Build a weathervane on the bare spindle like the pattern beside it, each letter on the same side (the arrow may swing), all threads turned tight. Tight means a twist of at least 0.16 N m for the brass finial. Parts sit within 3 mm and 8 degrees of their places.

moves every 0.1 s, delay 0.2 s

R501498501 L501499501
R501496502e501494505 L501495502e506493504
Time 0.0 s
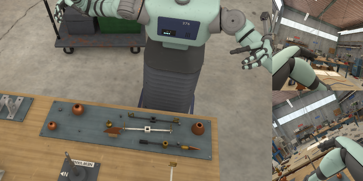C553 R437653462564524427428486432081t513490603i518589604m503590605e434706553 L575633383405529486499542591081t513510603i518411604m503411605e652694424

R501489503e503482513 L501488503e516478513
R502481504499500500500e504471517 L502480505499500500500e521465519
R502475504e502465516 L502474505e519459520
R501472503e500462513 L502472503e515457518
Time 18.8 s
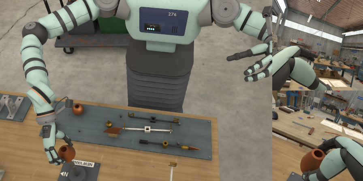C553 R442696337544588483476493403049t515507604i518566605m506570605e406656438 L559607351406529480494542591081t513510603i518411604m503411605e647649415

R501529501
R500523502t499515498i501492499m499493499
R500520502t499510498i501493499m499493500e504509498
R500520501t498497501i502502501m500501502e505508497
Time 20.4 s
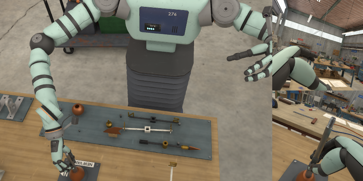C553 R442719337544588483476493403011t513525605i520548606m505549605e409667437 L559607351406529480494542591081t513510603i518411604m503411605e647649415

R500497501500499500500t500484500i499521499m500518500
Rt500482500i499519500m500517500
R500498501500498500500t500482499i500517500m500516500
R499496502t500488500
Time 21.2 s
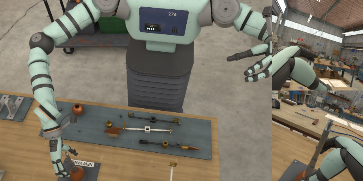C553 R441717337544588484479493402071t513498605i520581605m505581605e408666438 L559607351406529480494542591081t513510603i518411604m503411605e647649415

R484482531
R488498543501500499500
R491507548501500498500
R492510549
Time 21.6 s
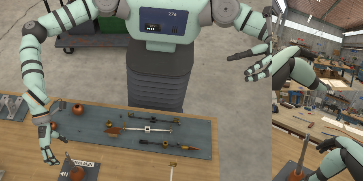C553 R433706346544588484479493402072t513497605i520581605m505581605e402658447 L559607351406529480494542591081t513510603i518411604m503411605e647649415

R492511550502500499500
R492512550
R493511550502499498500
R493511550
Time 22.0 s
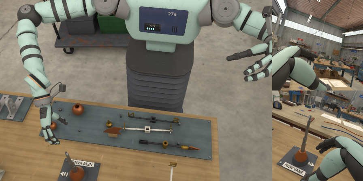C553 R429710367545588485479494402072t513497605i520581605m505581605e395652464 L559607351406529480494542591081t513510603i518411604m503411605e647649415

R492512549501500499500
R493511546502500499500
R496508535
R498505524
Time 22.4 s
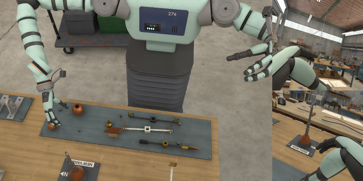C553 R426715388547587486479496402072t513497605i520581605m505581605e394642479 L559607351406529480494542591081t513510603i518411604m503411605e647649415

R499504519501500499500
R498503519
R498504519e501499512 Le501500499
R500510523e501509517
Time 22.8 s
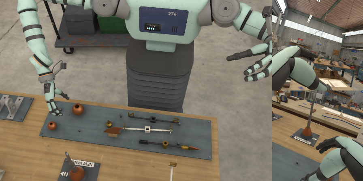C553 R424718400547587488478498402072t513497605i520581605m505581605e395635484 L559607351406529480494542591081t513510603i518411604m503411605e647649415

R504520527501500499500e500515517
R504518521501500499500e499513512
R506518511e497514500
R506511503e498508494
